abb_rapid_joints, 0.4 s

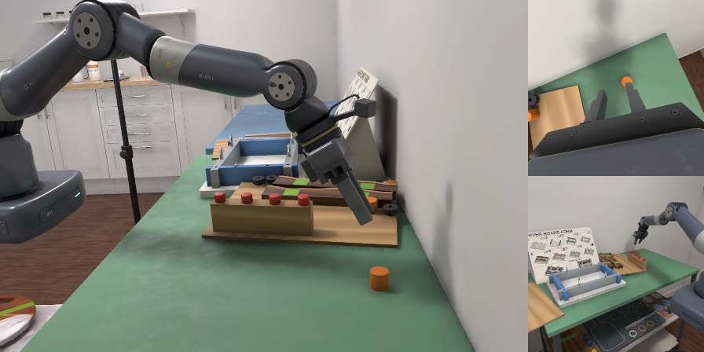R joints 16 72 30 -1 49 -10, 800 -217 110, 47 -14 -87, -13 -99 9, 37. Torso joints 509. Base. Camera 736 -913 379, -12 95 -28, 99 10 -7
MoveAbsJ [16.2,72.2,29.5,-0.5,48.8,-9.8], vmax, fine, tool0;
g_MoveTo 36.8;
Set_torso [508.6];
Set_base [0.0,0.0,0.0];

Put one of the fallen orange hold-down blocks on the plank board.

MoveAbsJ [18.4,80.4,19.6,0.3,48.4,-1.0], vmax, fine, tool0;
Set_base [0.1,0.1,0.0];
